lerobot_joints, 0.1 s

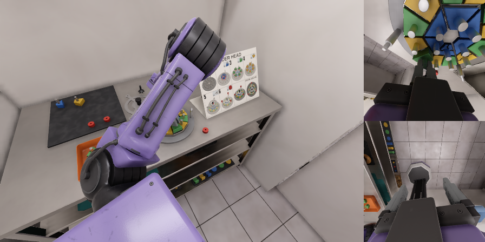R joints 151 45 66 107 -3 -123 99, 388 -171 385, 0 0 -100, 0 -100 0, 94. L joints 130 2 -52 113 88 -76 45, 372 460 83, 15 -32 -94, 90 44 -1, 12. Torso joints 734. Base. Head 52 48. Camera 99 62 629, 41 53 -74, 79 -62 0
{"right_j1.pos": 150.7, "right_j2.pos": 45.0, "right_j3.pos": 65.6, "right_j4.pos": 107.2, "right_j5.pos": -2.5, "right_j6.pos": -123.1, "right_j7.pos": 99.2, "right_grip.pos": 100, "left_j1.pos": 129.8, "left_j2.pos": 1.8, "left_j3.pos": -52.1, "left_j4.pos": 113.5, "left_j5.pos": 88.4, "left_j6.pos": -75.7, "left_j7.pos": 44.6, "left_grip.pos": 12, "t1.pos": 734.2, "forward.pos": 0.0, "left.pos": 0.0, "turn_left.pos": 0.0, "pan.pos": 51.9, "tilt.pos": 48.0}

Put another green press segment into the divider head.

{"right_j1.pos": 150.7, "right_j2.pos": 45.1, "right_j3.pos": 65.6, "right_j4.pos": 107.2, "right_j5.pos": -2.5, "right_j6.pos": -123.1, "right_j7.pos": 99.2, "right_grip.pos": 100, "left_j1.pos": 129.0, "left_j2.pos": 2.2, "left_j3.pos": -51.6, "left_j4.pos": 113.3, "left_j5.pos": 88.9, "left_j6.pos": -74.9, "left_j7.pos": 43.7, "left_grip.pos": 0, "t1.pos": 734.2, "forward.pos": 0.0, "left.pos": -0.1, "turn_left.pos": 0.0, "pan.pos": 51.9, "tilt.pos": 48.0}
